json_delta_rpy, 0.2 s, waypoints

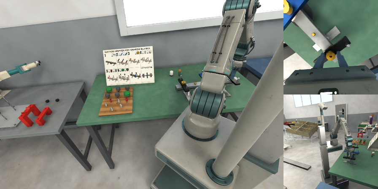R 58 -522 919, 0 0 -100, 21 -98 0, 40. Base. Camera -33 451 1451, 56 -54 -63, -74 -66 -9

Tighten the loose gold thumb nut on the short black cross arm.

{"arm": {"position": {"x": 0.0, "y": -0.3, "z": 0.1}, "rotation": {"roll": 0.0, "pitch": -0.1, "yaw": 26.2}}, "base": {"forward": 0.0, "left": -0.1, "turn_left": 0.0}}
